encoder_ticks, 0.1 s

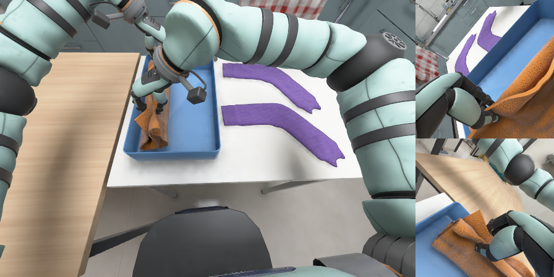R joints 103 40 -63 107 -106 68 164, 451 90 111, 1 7 -100, 5 100 7, 7, tips 12 35 103, 19 53 105, 3 55 105. L joints 98 41 -50 64 135 -106 -15, 634 80 110, 0 12 -99, 5 99 12, 5, tips 12 -21 105, 18 -40 105, 3 -36 104. Torso joints 115. Base. Head -6 46. Camera 230 -8 392, 44 -7 -90, -9 -100 3
3221,2508,1328,3270,838,2820,3913,7,12,35,103,19,53,105,3,55,105,3163,2513,1484,2771,3579,836,1879,5,12,-21,105,18,-40,105,3,-36,104,115,0,0,2048,1983,2568

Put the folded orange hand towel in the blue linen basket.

3192,2534,1332,3297,834,2802,3910,0,17,60,89,17,33,97,3,46,101,3165,2492,1475,2766,3558,847,1884,0,16,-56,90,14,-19,93,5,-28,99,115,0,0,2048,1984,2566
